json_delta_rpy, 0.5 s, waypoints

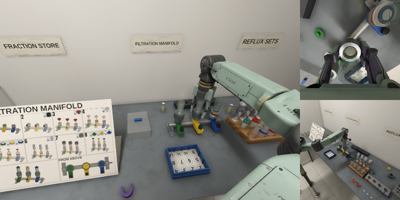R 691 -297 971, 0 0 -100, -72 -69 0, 51. Base. Camera 245 -8 1353, 83 -7 -55, -8 -100 0

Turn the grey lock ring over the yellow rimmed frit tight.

{"arm": {"position": {"x": -1.1, "y": 0.3, "z": 0.2}, "rotation": {"roll": 0.0, "pitch": 0.0, "yaw": -61.4}, "grip": 0.31}, "base": {"forward": -0.1, "left": 0.2, "turn_left": 0.0}}
